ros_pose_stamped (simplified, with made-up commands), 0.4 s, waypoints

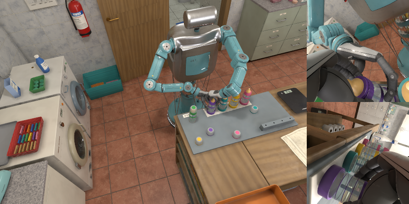R 486 -35 935, 87 14 -47, -17 99 -2, 45, tips 15 16 124, 20 76 126, 5 76 125. L 489 -34 990, -1 -1 -100, 75 67 -1, 43, tips 16 -17 125, 21 -75 125, 4 -75 125. Base. Camera 1248 -567 2063, -64 9 -76, 25 96 -9
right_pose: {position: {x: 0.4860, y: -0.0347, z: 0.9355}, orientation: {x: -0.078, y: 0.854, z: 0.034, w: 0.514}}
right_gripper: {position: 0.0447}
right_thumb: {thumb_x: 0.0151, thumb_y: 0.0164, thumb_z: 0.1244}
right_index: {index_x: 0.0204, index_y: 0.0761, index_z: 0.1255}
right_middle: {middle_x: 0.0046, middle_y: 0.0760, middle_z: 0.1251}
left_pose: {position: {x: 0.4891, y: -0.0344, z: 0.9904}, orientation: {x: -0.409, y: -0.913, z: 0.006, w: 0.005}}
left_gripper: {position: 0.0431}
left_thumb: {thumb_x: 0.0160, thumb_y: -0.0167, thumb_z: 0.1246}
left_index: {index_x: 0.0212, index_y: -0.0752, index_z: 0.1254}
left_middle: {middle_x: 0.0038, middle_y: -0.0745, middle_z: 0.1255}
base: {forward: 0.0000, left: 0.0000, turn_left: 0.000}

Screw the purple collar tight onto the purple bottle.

right_pose: {position: {x: 0.4861, y: -0.0343, z: 0.9354}, orientation: {x: -0.079, y: 0.854, z: 0.034, w: 0.514}}
right_gripper: {position: 0.0299}
right_thumb: {thumb_x: 0.0154, thumb_y: 0.0384, thumb_z: 0.1203}
right_index: {index_x: 0.0200, index_y: 0.0622, index_z: 0.1228}
right_middle: {middle_x: 0.0051, middle_y: 0.0690, middle_z: 0.1234}
left_pose: {position: {x: 0.4910, y: -0.0336, z: 0.9905}, orientation: {x: -0.188, y: -0.982, z: -0.003, w: 0.003}}
left_gripper: {position: 0.0563}
left_thumb: {thumb_x: 0.0150, thumb_y: -0.0106, thumb_z: 0.1245}
left_index: {index_x: 0.0211, index_y: -0.0819, index_z: 0.1254}
left_middle: {middle_x: 0.0037, middle_y: -0.0822, middle_z: 0.1254}
base: {forward: 0.0001, left: 0.0000, turn_left: 0.000}
